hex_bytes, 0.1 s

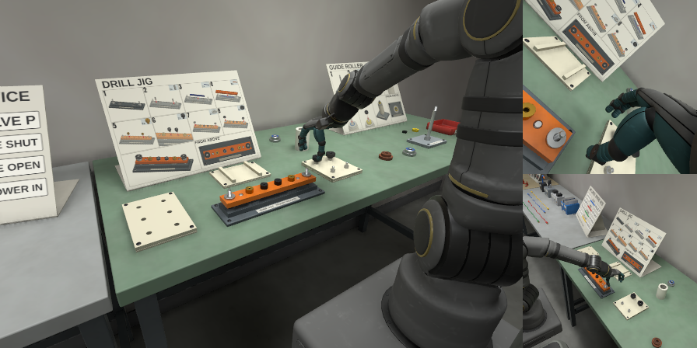R 135 278 704, -1 100 9, -49 -9 87, 56, tips 13 6 104, 20 75 105, 5 76 105. Base. Camera 369, 0 44 90, 100 0 0

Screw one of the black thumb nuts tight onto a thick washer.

7378AB81B84681784B5EB7F37A2800800800800800800800800800800
